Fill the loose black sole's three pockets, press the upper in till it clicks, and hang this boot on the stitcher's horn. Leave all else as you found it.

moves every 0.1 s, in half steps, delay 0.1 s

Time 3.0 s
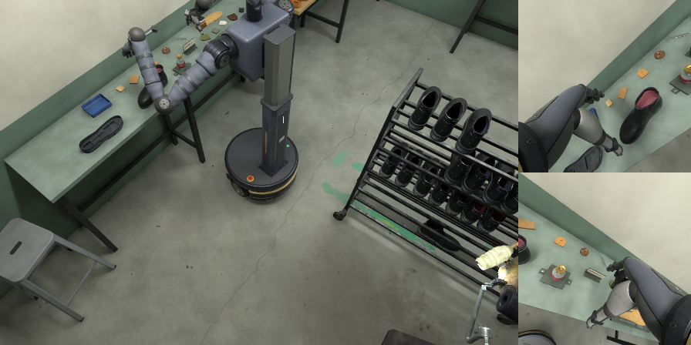C558 R413793664500600500427500569072t515488623i516605624m506544575r490540566l478539560e477744714 L352788594500600500573500431096t515512623i521394624m504394625r487393622l472396602e394793524

B500500552
R499498496 L501500496 B500500561
B500500568
L502500498 B500500574
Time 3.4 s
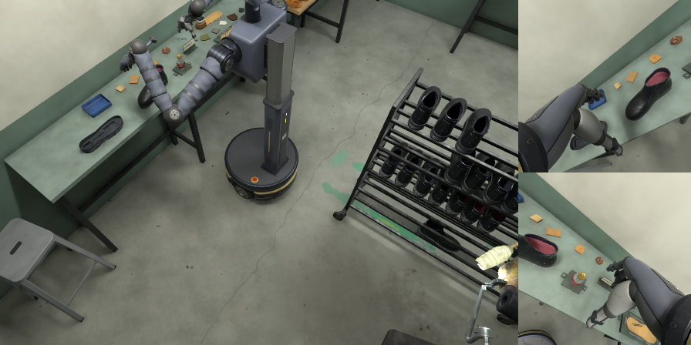C558 R404793647500600500417500556072t515488623i516605624m506544575r490540566l478539560e461744708 L355788568500600500583500444096t515512623i521394624m504394625r487393622l472396602e406793508

B500500576
B500500577
B500500576
B500500572
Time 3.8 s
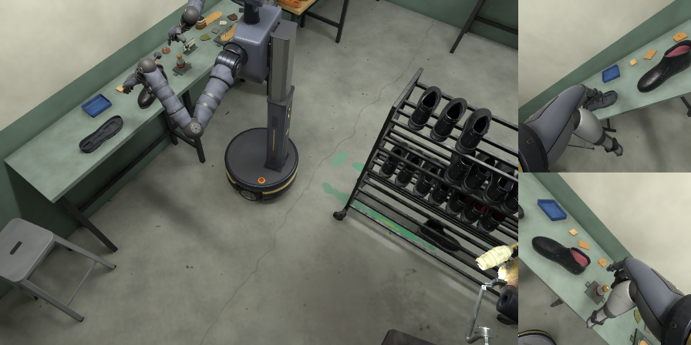C558 R396793623500600500407500536072t515488623i516605624m506544575r490540566l478539560e438744696 L367788535500600500593500464096t515512623i521394624m504394625r487393622l472396602e430793489

B500500566
B500500558
L500498502 B500500549
B500500537
